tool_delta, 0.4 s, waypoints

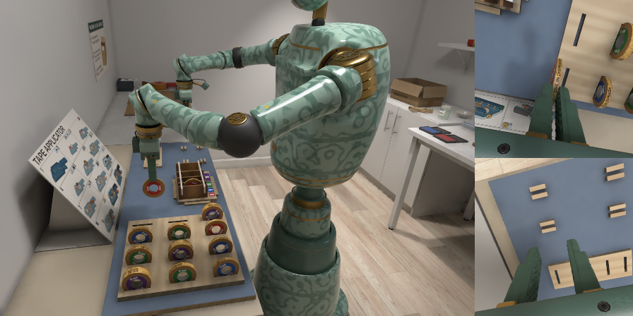R -200 426 1297, 1 100 1, 20 1 -98, 30. L -220 433 786, -1 100 -1, 21 -1 -98, 6. Base. Camera 602, 2 43 90, 100 -4 0

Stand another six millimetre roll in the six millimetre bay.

R500500500 L617401502500501500501 B500500500
